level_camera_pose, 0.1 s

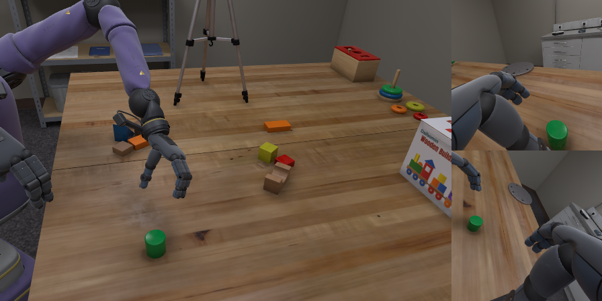R -315 378 438, 0 100 0, 88 0 -47, 83, tips 17 -11 104, 26 92 107, 7 92 107. L -107 472 567, -13 83 -54, -90 14 42, 76, tips 17 6 106, 26 -86 107, 7 -86 107. Camera 603, 4 55 84, 100 -6 0
R421595360500600500588500453083t500500500i500500500m500500500 L473618392487583446410514542076t500500500i500500500m500500500

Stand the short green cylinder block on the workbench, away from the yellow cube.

L473618392487583446411514543076
